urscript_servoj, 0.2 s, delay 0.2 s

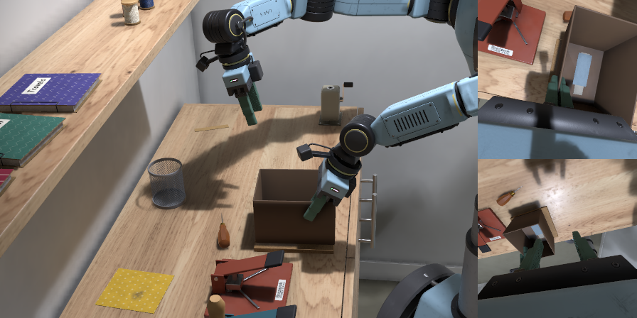R joints 99 30 -98 46 -69 99 63, 568 -281 234, -18 17 -97, -72 -70 1, 58. L joints 98 0 -126 63 -75 35 19, 594 -56 94, 36 -32 -88, -67 -74 -1, 2. Torso joints 339. Camera 1313 828 893, -46 -73 -50, -82 56 -7
servoj([1.7257, 0.5186, -1.7156, 0.8110, -1.2043, 1.7365, 1.1076]) # right
rq_move(120) # right
servoj([1.7052, -0.0034, -2.2011, 1.1020, -1.3076, 0.6149, 0.3375]) # left
rq_move(250) # left
set_torso([0.339])

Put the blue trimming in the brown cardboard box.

servoj([1.7062, -0.0036, -2.2022, 1.1038, -1.3087, 0.6141, 0.3405]) # left
rq_move(157) # left
